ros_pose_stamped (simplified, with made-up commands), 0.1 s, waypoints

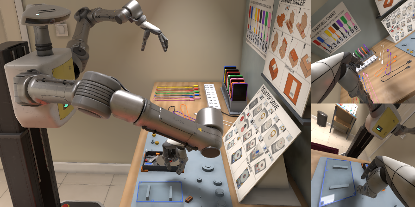R 579 -299 80, -4 3 -100, -82 57 5, 11, tips 15 31 134, 17 69 135, 7 47 80, -11 44 71. L 451 419 335, 0 0 -100, -100 0 0, 104, tips 9 10 133, 25 -112 135, 6 -113 135, -11 -113 131. Base. Camera 605 -1133 662, -9 92 -38, 100 9 -2
right_pose: {position: {x: 0.5790, y: -0.2991, z: 0.0804}, orientation: {x: 0.464, y: -0.886, z: -0.022, w: 0.011}}
right_gripper: {position: 0.0111}
right_thumb: {thumb_x: 0.0153, thumb_y: 0.0309, thumb_z: 0.1340}
right_index: {index_x: 0.0165, index_y: 0.0692, index_z: 0.1355}
right_middle: {middle_x: 0.0069, middle_y: 0.0471, middle_z: 0.0799}
right_ring: {ring_x: -0.0108, ring_y: 0.0435, ring_z: 0.0710}
left_pose: {position: {x: 0.4514, y: 0.4189, z: 0.3354}, orientation: {x: -0.707, y: 0.707, z: -0.002, w: 0.001}}
left_gripper: {position: 0.1037}
left_thumb: {thumb_x: 0.0088, thumb_y: 0.0099, thumb_z: 0.1331}
left_index: {index_x: 0.0249, index_y: -0.1125, index_z: 0.1348}
left_middle: {middle_x: 0.0065, middle_y: -0.1126, middle_z: 0.1353}
left_ring: {ring_x: -0.0114, ring_y: -0.1133, ring_z: 0.1313}
base: {forward: 0.0000, left: 0.0000, turn_left: 0.000}

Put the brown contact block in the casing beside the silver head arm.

right_pose: {position: {x: 0.5902, y: -0.3115, z: 0.0801}, orientation: {x: 0.435, y: -0.900, z: -0.018, w: 0.008}}
right_gripper: {position: 0.0083}
right_thumb: {thumb_x: 0.0149, thumb_y: 0.0297, thumb_z: 0.1335}
right_index: {index_x: 0.0169, index_y: 0.0649, index_z: 0.1345}
right_middle: {middle_x: 0.0069, middle_y: 0.0471, middle_z: 0.0797}
right_ring: {ring_x: -0.0108, ring_y: 0.0435, ring_z: 0.0711}
left_pose: {position: {x: 0.4514, y: 0.4196, z: 0.3352}, orientation: {x: -0.707, y: 0.707, z: -0.001, w: 0.000}}
base: {forward: 0.0003, left: -0.0005, turn_left: 0.000}
